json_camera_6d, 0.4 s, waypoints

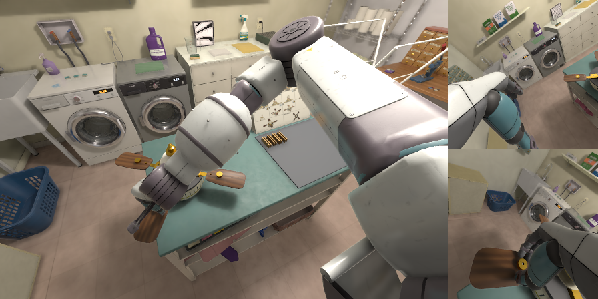R -237 198 587, 2 68 73, -80 -43 42, 30, tips 21 32 153, 34 83 155, 9 83 155. L -590 46 128, 0 69 72, 42 66 -63, 119, tips 21 14 152, 30 -130 154, 6 -130 154. Base. Head -25 46. Camera 681, 0 -69 -72
{"right": {"position": [-0.237, 0.198, 0.587], "rotation": [-0.600, 0.592, -0.537, -0.800, -0.430, 0.420], "gripper": 0.030, "thumb": [0.021, 0.032, 0.153], "index": [0.034, 0.083, 0.155], "middle": [0.009, 0.083, 0.155]}, "left": {"position": [-0.590, 0.046, 0.128], "rotation": [0.906, -0.305, 0.293, 0.423, 0.655, -0.626], "gripper": 0.119, "thumb": [0.021, 0.014, 0.152], "index": [0.030, -0.130, 0.154], "middle": [0.006, -0.130, 0.154]}, "base": [0.000, 0.000, 0.000], "head": [-0.437, 0.804]}

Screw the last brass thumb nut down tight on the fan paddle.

{"right": {"position": [-0.237, 0.197, 0.587], "rotation": [0.118, 0.720, -0.684, -0.993, 0.084, -0.082], "gripper": 0.030, "thumb": [0.021, 0.032, 0.153], "index": [0.033, 0.083, 0.154], "middle": [0.009, 0.083, 0.155]}, "left": {"position": [-0.591, 0.046, 0.128], "rotation": [0.906, -0.305, 0.293, 0.423, 0.655, -0.626], "gripper": 0.119, "thumb": [0.021, 0.014, 0.152], "index": [0.030, -0.130, 0.154], "middle": [0.006, -0.130, 0.154]}, "base": [0.000, 0.000, 0.001], "head": [-0.436, 0.804]}
